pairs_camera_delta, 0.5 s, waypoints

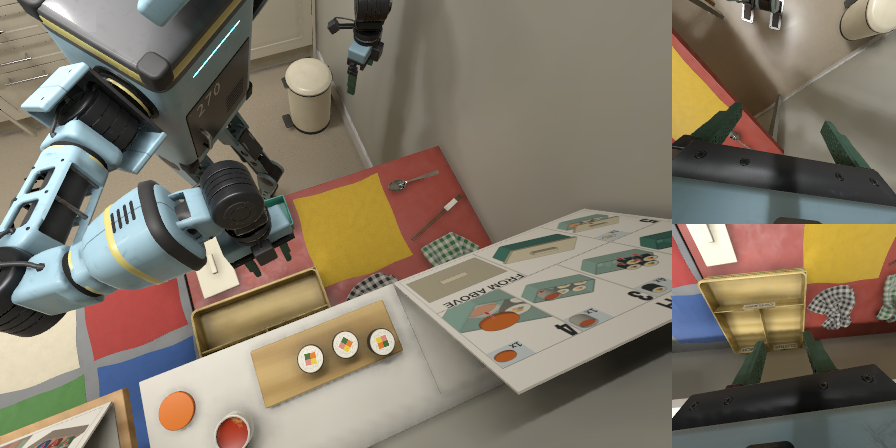R -121 71 617, 9 53 84, 87 -45 20, 52. L 69 -420 925, -4 34 94, 45 -83 32, 110. Base. Camera 964, 4 -33 -94

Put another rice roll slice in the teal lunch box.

R: position x=+22 y=+41 z=-102 rotation rx=+0.0 ry=-1.2 rz=-4.2 | L: position x=+0 y=+0 z=+0 | base forward=+0 left=+0 turn_left=+0.0
